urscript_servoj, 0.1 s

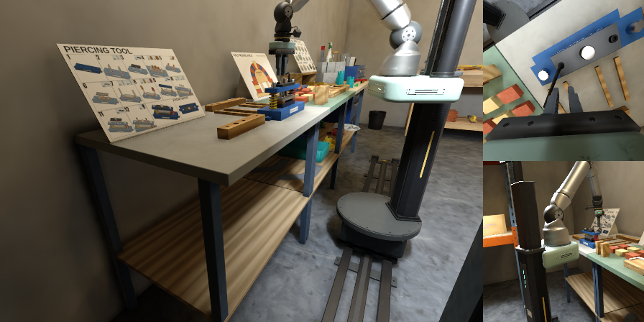R joints 9 36 32 99 -24 52 -103, 555 132 982, 0 0 -100, 69 72 0, 17. Torso joints 563. Base. Camera 523 1250 1020, 18 -91 -38, -98 -18 -3
servoj([0.1535, 0.6310, 0.5530, 1.7251, -0.4109, 0.8992, -1.8048])
rq_move(214)
set_torso([0.563])
set_base([0.000, 0.000, 0.0000])

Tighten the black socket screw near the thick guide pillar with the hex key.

servoj([0.2065, 0.5512, 0.5779, 1.8710, -0.3997, 0.8343, -1.8389])
set_base([0.000, 0.000, 0.0001])
